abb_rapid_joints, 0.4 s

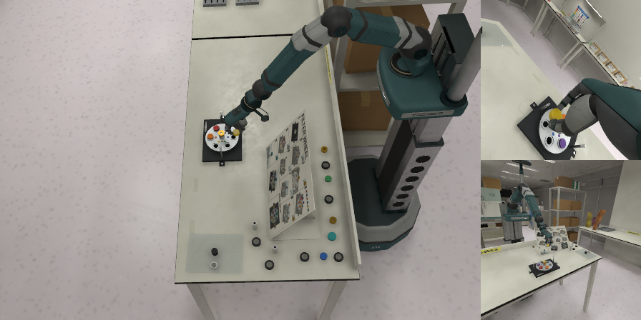R joints -8 55 88 0 0, 707 112 1075, 0 0 -100, 99 15 0, 12, tips 15 28 124, 15 64 125, 7 45 63. Torso joints 899. Base. Camera 649 1154 2565, 3 -52 -85, -100 4 -6
MoveAbsJ [-8.5,55.3,87.8,0.0,0.1], vmax, fine, tool0;
g_MoveTo 12.1;
Set_thumb [15.0,27.6,124.2];
Set_index [15.3,64.3,125.2];
Set_middle [6.6,45.0,62.6];
Set_torso [898.9];
Set_base [0.0,0.0,0.0];

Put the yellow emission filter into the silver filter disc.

MoveAbsJ [-5.8,72.6,63.8,7.0,0.2], vmax, fine, tool0;
g_MoveTo 0.0;
Set_thumb [15.6,37.8,122.0];
Set_index [17.1,54.4,123.0];
Set_middle [6.5,44.5,63.3];
Set_base [0.1,0.0,0.0];
